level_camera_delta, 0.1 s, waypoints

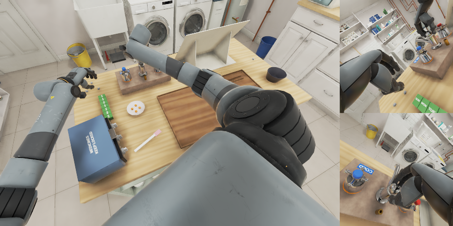R -165 496 678, 0 100 -1, -25 1 97, 33, tips 17 22 123, 26 71 124, 6 72 124, -13 41 60. L -389 486 510, 4 89 46, -8 47 -88, 32, tips 17 -23 124, 26 -71 125, 6 -71 124, -15 -71 121. Base. Head -40 57. Camera 635, 0 83 55, 100 0 0

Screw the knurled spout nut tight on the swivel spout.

R498499500501447502502t500499500i500500501m500500500r500500506 L499500500501500500501t500500500i500500500m500500500r500500500 B500500500 E502498
